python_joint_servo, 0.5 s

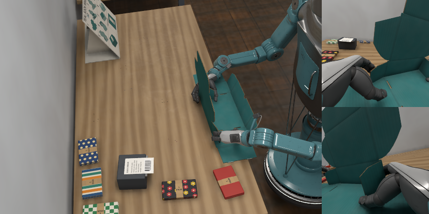R joints 24 13 -13 86 74 -40 2, 575 -75 793, 9 87 -48, 98 0 20, 69, tips 26 5 124, 22 90 125, 4 87 125. L joints 26 31 -12 101 63 -56 30, 554 177 832, 1 -75 -66, -100 -1 0, 57, tips 15 -11 124, 21 -84 125, 4 -83 125. Torso joints 235. Base. Camera 892 1251 2119, -5 -71 -71, -99 14 -7
right.servo_j([0.420, 0.233, -0.234, 1.501, 1.288, -0.700, 0.027])
right.gripper.move(0.069)
right.move_thumb(0.026, 0.005, 0.124)
right.move_index(0.022, 0.090, 0.125)
right.move_middle(0.004, 0.087, 0.125)
left.servo_j([0.452, 0.546, -0.204, 1.760, 1.105, -0.983, 0.515])
left.gripper.move(0.057)
left.move_thumb(0.015, -0.011, 0.124)
left.move_index(0.021, -0.084, 0.125)
left.move_middle(0.004, -0.083, 0.125)
torso.move(0.235)
base.move(0.000, 0.000, 0.000)

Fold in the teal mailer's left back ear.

right.servo_j([0.417, 0.230, -0.235, 1.486, 1.295, -0.688, -0.009])
right.gripper.move(0.068)
right.move_thumb(0.015, 0.005, 0.124)
right.move_index(0.021, 0.089, 0.125)
left.servo_j([0.338, 0.487, -0.250, 1.981, 0.901, -0.996, 0.706])
left.gripper.move(0.056)
left.move_index(0.021, -0.081, 0.125)
